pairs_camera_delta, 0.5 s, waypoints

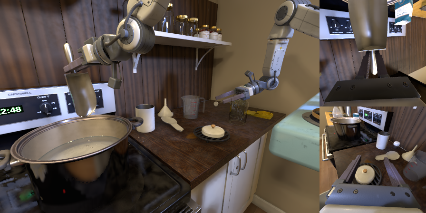R 311 -36 743, -94 34 3, -6 -27 96, 70. L -259 -111 438, -86 16 49, -45 24 -86, 16. Camera 355, -1 -96 -27

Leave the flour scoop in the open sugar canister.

R: position x=+0 y=+0 z=+0 | L: position x=+82 y=-55 z=+195 rotation rx=-3.5 ry=+20.1 rz=+0.6 grip=-16
